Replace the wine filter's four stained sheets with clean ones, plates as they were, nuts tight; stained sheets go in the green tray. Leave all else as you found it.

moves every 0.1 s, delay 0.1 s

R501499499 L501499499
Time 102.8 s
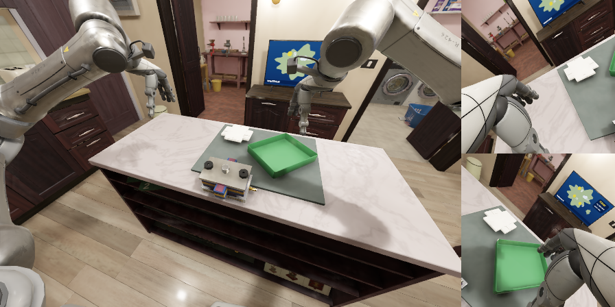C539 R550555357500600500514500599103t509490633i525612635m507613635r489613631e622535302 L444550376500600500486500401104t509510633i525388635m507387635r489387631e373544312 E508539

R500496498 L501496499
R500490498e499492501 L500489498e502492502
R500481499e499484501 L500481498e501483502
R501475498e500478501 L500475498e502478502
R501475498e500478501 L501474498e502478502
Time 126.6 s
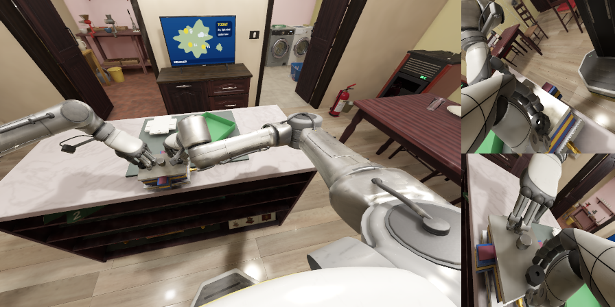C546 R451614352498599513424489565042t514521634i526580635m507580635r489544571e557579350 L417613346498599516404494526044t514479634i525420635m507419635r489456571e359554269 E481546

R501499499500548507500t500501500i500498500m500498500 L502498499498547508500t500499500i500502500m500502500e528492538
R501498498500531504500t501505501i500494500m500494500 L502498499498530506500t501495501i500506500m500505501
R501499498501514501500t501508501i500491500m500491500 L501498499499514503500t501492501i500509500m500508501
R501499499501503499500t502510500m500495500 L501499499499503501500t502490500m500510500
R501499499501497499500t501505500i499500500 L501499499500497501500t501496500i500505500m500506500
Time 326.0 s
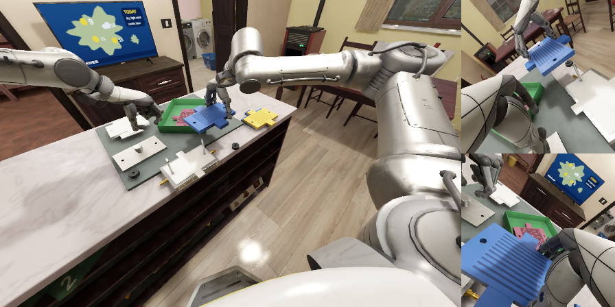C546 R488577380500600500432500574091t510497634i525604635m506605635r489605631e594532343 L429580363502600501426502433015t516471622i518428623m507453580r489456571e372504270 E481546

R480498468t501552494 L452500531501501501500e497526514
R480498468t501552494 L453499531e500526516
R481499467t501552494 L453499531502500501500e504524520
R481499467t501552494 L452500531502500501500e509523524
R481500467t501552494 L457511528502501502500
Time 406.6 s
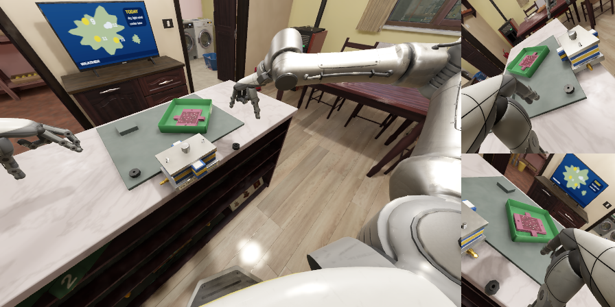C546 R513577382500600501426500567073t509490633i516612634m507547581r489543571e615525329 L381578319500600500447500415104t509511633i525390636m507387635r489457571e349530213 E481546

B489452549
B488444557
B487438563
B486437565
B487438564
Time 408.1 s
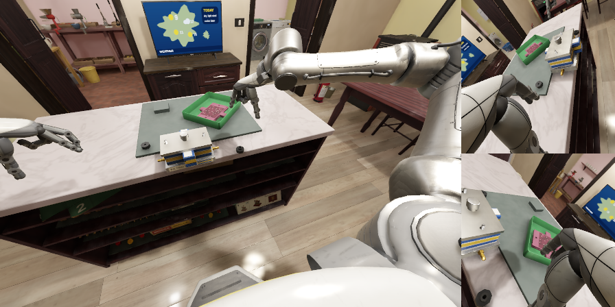C546 R513577382500600501426500567073t509490633i516612634m507547581r489543571e614525329 L381578320500600500447500415104t509511633i525390636m507387635r489457571e349530214 E481546

hold
hold
hold
R500503497499502502500t501505501i500498501 L507500510500502500500t501494501i500499500m500502500
R501506495497504505500t501508501i500495501 L514500521500505500500t501491501i500503500m500505500
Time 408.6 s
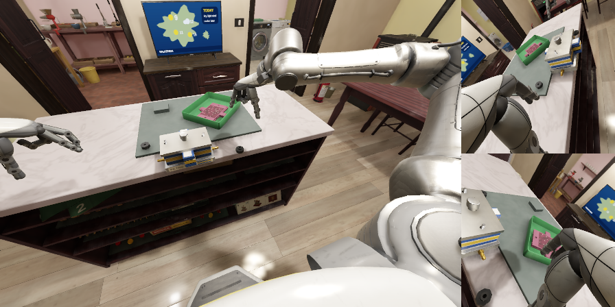C546 R513577382500600501426500567073t509490633i516612634m507547581r489543571e614525329 L381578319500600500447500415104t509511633i525390636m507387635r489457571e348530213 E481546

R502508496496506506500t502510501i500492501 L519500529500506500500t502489501i500506500m500508500
R501508496496506506500t502510500i500492500 L520500531500506500500t502490500i500509500m500510500
R501508495496506506500t502510500i500495499 L520501531500507500500t502490500i500509499m500510500
R501508494497506507500t502510500i500496498 L520501531501507500500t502490500i500510500m500511500
R502509494497506506500t502510500i500495499 L521501531501506500500t502490500i500510500m500511500
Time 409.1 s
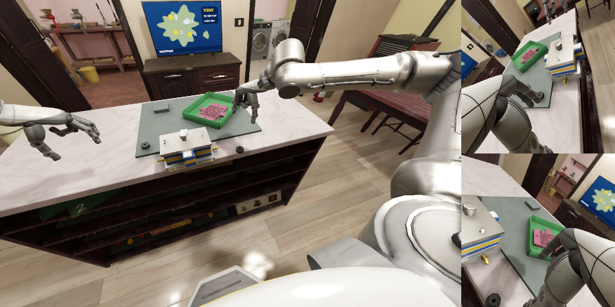C546 R512581380490599495433497574052t511505634i517599636m507547581r489543571e617528327 L390578334500600499438499421079t511495634i525400636m507399635r489457571e347538232 E481546

R501509494496506506500t502511500i500493500 L520500531501506500500t502490500i500510500m500511500
R501509494496506506500t501503500i500491500 L520500531501507500500t501496500i500510500m500510500
R501509495496506507500t501502500i500490500 L520501531501507500500t500497500i500504500m500505500e512507540
R501508495496506507500t500501500i499495500 L520501531501506500500t500498500i500505500m500504500
R501508494496506506500i500495500 L520501531501506501500t500497500
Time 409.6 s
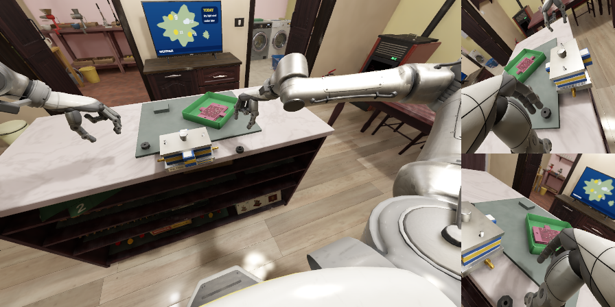C546 R512587377478597490442495581035t513516634i517587635m507547581r489543571e620532325 L400579351500600500429500430052t513484634i525415636m507415635r489457571e352544253 E481546

R500509494497506506500 L519503530501507501500t500493499i500505499m500505499r500500499
R500509494497506506500t500502500i500497500 L518507529501507500500t500500501i500501500m500501500r500499500
R500509494496506506500t500501500i500497500 L516515526500506500500t500498500i500501500m500502500
R501509494496506506500t500510499i501488498m500500497r500500499 L513523520500504500500t500501500i500499500m500499500r500500501
R500509494496506506500t500501500i500501500m500500499r500500501 L508530512501502500500
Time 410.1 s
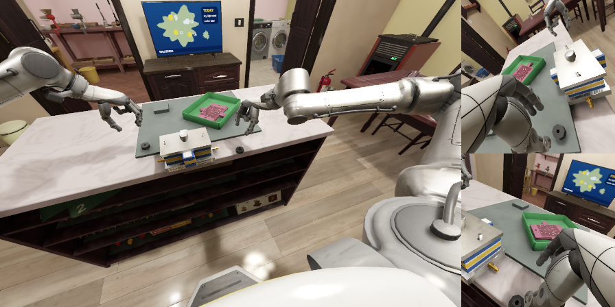C546 R512592374466593487452495588030t513518634i516582636m507547581r489543571e623536322 L410583367500600499421500439045t514480634i525419635m506419635r489456571e361548272 E481546

R500508494496506506500i500504500m500500501r500500501 L504534505t500501500
R500508493496506507500i499506501 L501533500e501517500
R500509494497506506500 L500529499e501512501
R500509494497506506500 L499517499e501508501
R500509494496506506500
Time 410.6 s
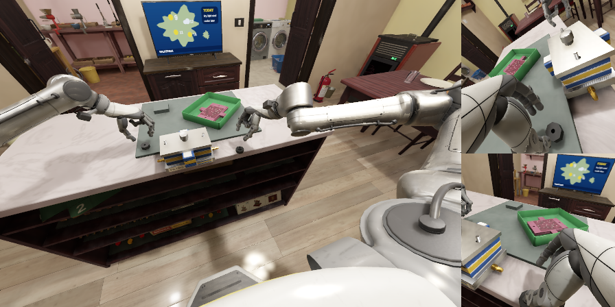C546 R512596372454588485463497593029t513519634i516582636m507547581r489543572e626540320 L412600371500600500420500440046t514480634i525419635m506418635r489457572e363556275 E481546

R500509494496506506500 L500499498
R500509493496506506500
R500509494497506506500
R500510495497505506500
R500512496
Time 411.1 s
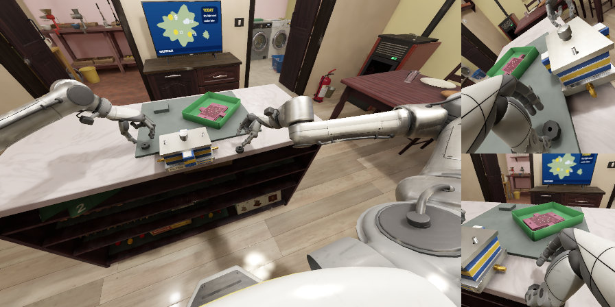C546 R511601369443581485473500596029t513519634i516582636m507547581r489543572e628546318 L412601371500600500420500440046t514480634i525419635m506418635r489457572e362557275 E481546

R500514498e499509503
R500515499500500500500
R500514499
R500509499
hold
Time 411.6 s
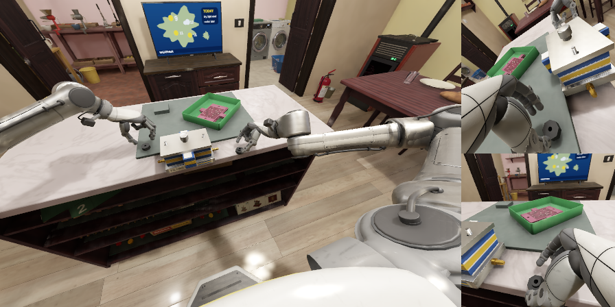C546 R511610368440579485476501597029t513519634i516582636m507547581r489543572e628553318 L412603371500600500420500440046t514480634i525419635m506418635r489457572e362557275 E481546

hold
R500499498
hold
hold
L499499499
L498499498
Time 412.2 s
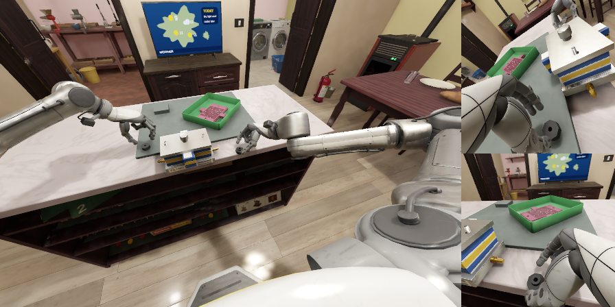C546 R511610368440579485476501597029t513519634i516582636m507547581r489543572e628554318 L412603371500600500420500440046t514480634i525419635m506418635r489457572e362557275 E481546

hold
hold
hold
R500503499t500503500i500497500
R499506499t501508499i501492499m500500498r500500498
R499508499t500501500i500498500m500500499r500500499
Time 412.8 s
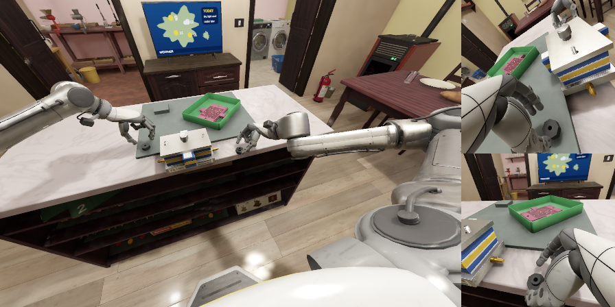C546 R511611368441579485476501597028t514520634i516582636m507547581r489543572e628554318 L411603370500600500420500440046t514480634i525419635m506418635r489457572e362557274 E481546

R499508500500501500500t500499500i500501500r500500501
R500508500m500500501r500500501
R500507499t500501500i500498500
R500504499t501504500i500495500
hold
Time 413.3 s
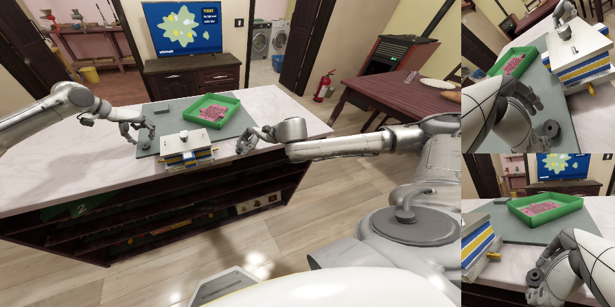C546 R511615369440579485476501597025t514522634i516579635m507547580r489543571e628558318 L411603370500600500420500440046t514480634i525419635m506418635r489457572e362557274 E481546

Rt501504501i500494500
Rt501503500i500494499
Rt501504500i500493499
Rt501509498i501488498m500500499r500500499
Rt502522494i503476493m500500497r500500497 L500499499
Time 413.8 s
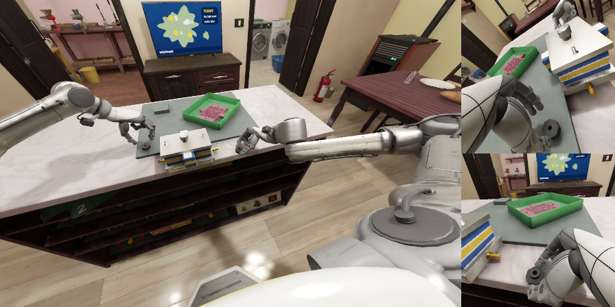C546 R511615369440579486476500597017t515528634i517576636m507547580r489543571e628559318 L411603370500600500420500440046t514480634i525419635m506418635r489457572e362557274 E481546

Rt504533487i505465486m500500496r500500497
Rt503531488i504467487r500500497
Rt503529489i504469488m500500497r500500497
Rt502526491i503472490m500500497r500500497
Rt502523492i503475491m500500497r500500497
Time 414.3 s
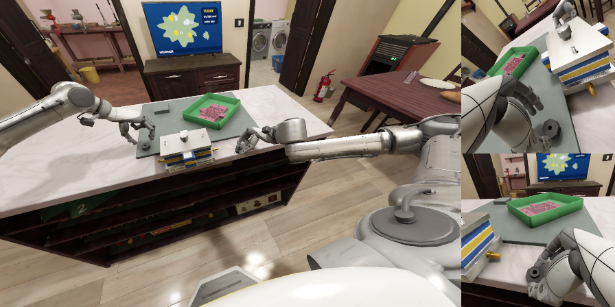C546 R511615369440579485476500597012t515531634i518573635m507547575r489543567e628559318 L411603370500600500420500440046t514480634i525419635m506418635r489457572e362557274 E481546

R500501499t501517495i503481495m500500497r500501497
R499500502t501514496i503484496m500500497r500501497
R497498506500500500500t500513497i501486497m500500497r500501497
R497495509t500512497i501488497m500500497r500501498
R497492511501500498500t500508498i500492498m500501498
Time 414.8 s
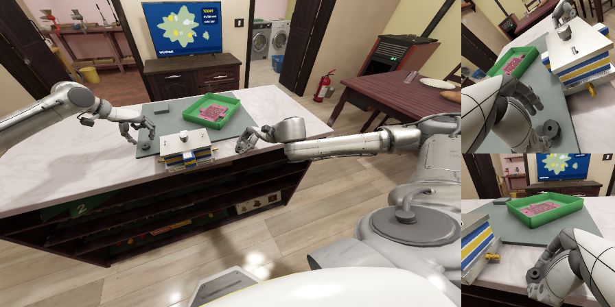C546 R510615370440579485476500597014t515529634i517572635m507547570r489545562e627559319 L411603370500600500420500440046t514480634i525419635m506418635r489457572e362557275 E481546

R498490513501500497500t500504499i501496499r500501500
R499489515501500496500t500505499i501496499m500501501r500501501
R499488515501500496500t500506499i501495499m500500502r500500502
R499489513501500497500t500509498i501492498r500500501
R499493508501500498500t500510498i501491498m500500499r500500499
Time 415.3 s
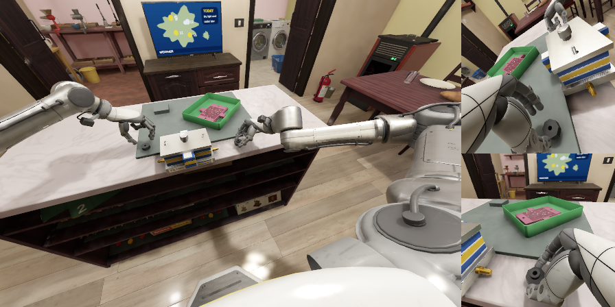C546 R510611378444582486476500597016t515528634i517573635m507548569r489546562e624554323 L411603370500600500420500440046t514480634i525419635m506418635r489457572e362557274 E481546

Rt500510498r500501498
Rt500510498i501491498
Rt500510498
R501499499501500499500t500509498m500501499
R504498502502500496500t500509498
